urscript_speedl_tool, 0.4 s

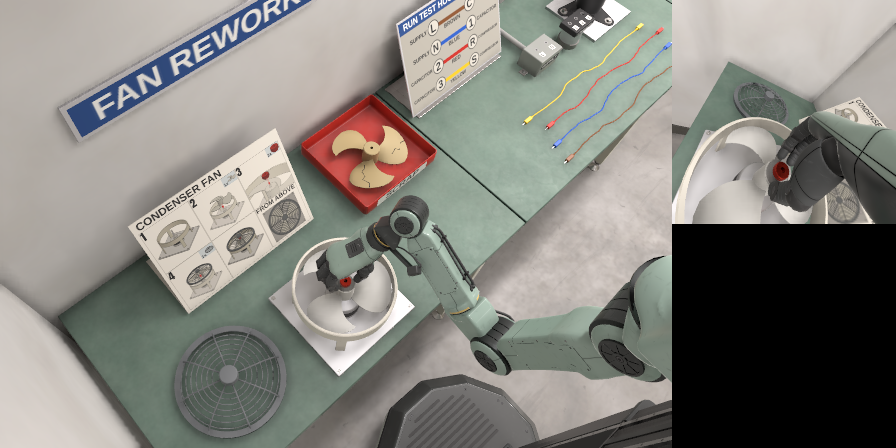R 87 1254 503, -1 100 1, -96 0 -27, 37, tips 19 28 148, 28 84 150, 5 84 150, -16 85 146. Base. Camera 1406, 4 89 46, 100 -5 0

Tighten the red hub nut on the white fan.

speedl(in_tool([-0.001, -0.002, 0.001, 0.02, 0.00, -0.02]), a=5)
rq_move(173)
set_thumb([0.000, 0.000, 0.000])
set_index([0.000, 0.000, 0.000])
set_middle([0.000, 0.000, 0.000])
set_ring([0.000, 0.000, 0.000])
set_base([0.000, 0.000, 0.000])
